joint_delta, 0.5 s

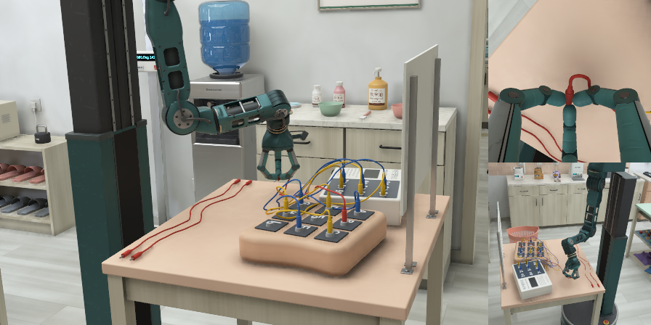R joints -38 -2 101 38 -86 110, 284 245 45, 1 0 -100, 35 -94 0, 9, tips 0 -14 137, 12 7 136, -10 6 135. Torso joints 795. Base. Camera 911 -1449 552, -39 89 -24, 92 39 -4

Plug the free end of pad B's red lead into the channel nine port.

R458447539374693797491t500504498i496498498m502498499 B500500500
